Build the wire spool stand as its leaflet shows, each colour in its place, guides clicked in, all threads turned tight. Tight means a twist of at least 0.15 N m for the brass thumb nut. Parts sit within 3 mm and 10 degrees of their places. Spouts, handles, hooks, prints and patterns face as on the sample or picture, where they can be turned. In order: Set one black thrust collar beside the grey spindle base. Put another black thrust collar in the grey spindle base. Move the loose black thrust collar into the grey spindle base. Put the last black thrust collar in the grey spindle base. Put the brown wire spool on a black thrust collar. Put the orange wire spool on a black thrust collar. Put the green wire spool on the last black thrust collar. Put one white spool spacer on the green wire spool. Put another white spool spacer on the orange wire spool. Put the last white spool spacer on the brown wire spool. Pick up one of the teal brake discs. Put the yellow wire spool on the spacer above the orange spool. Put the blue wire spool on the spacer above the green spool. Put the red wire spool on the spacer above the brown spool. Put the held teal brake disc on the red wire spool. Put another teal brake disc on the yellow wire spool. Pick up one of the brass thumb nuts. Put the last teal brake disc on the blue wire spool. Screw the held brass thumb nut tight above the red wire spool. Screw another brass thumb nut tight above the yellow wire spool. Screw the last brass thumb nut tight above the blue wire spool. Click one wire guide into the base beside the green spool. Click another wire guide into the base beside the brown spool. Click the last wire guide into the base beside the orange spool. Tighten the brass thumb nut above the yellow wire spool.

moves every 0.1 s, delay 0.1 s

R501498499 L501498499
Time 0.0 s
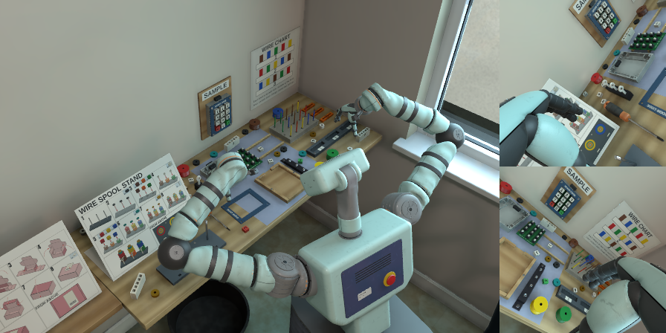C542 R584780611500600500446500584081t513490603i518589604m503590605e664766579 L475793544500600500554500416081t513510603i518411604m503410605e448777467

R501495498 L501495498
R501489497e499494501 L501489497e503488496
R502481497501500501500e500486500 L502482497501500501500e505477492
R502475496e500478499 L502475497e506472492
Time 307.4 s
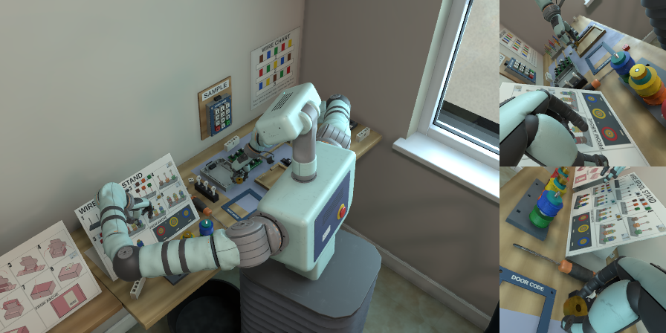C542 R487832592500600500405500468013t513523604i513558605m506538553e573776628 L412818534500600499440499420022t513485605i513437605m505463562e423767451

R475490454
R475490454
R475490454
R476490454
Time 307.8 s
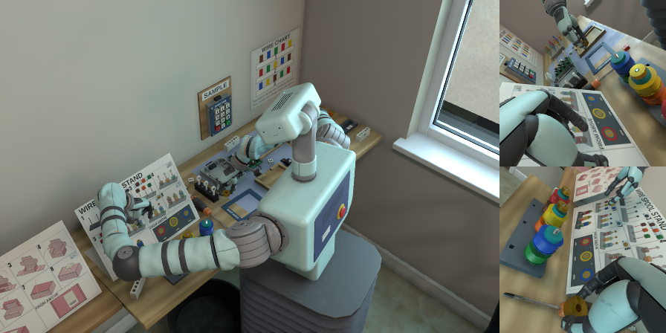C542 R475828572500600500405500468013t513523604i513558605m506538553e552787624 L412818534500600499440500420022t513485605i513437605m505463562e423767451

R476491454
R477491456
R482495464
R487501474
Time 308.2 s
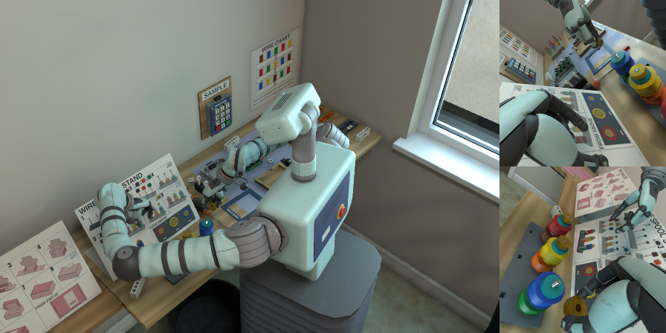C542 R464825553500600500405500468013t513523604i513558605m506538553e532793615 L412818534500600500440500420022t513485605i513437605m505463562e423767451

R493507486
R499509495e500511492
R501506499
hold
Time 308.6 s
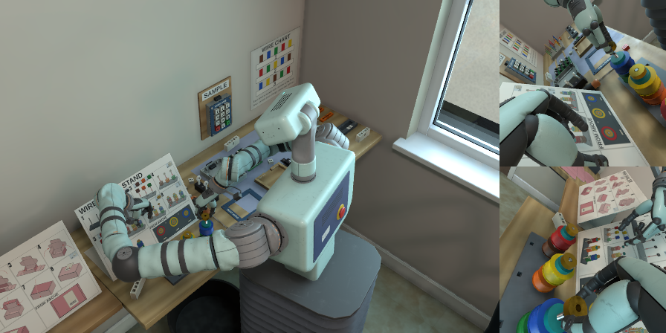C542 R461828547500600500405500468013t513523604i513558605m506538553e529797612 L412818534500600500440500420022t513485605i513437605m505463562e423767451

hold
hold
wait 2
R502499500
hold
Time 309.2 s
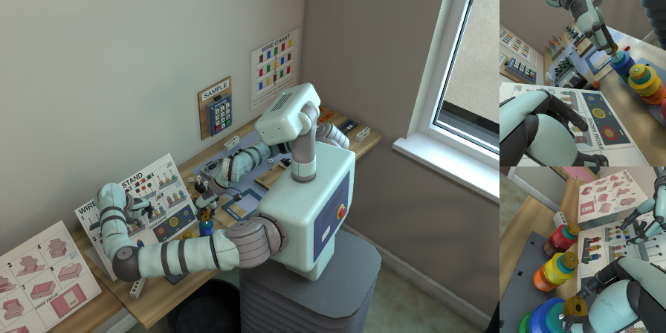C542 R461829547500600500405500468013t513523604i513558605m506538553e530797612 L412818534500600500440500420022t513485605i513437605m505463562e423767451

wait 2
R501499500
R501501500
R501503500
R501504500
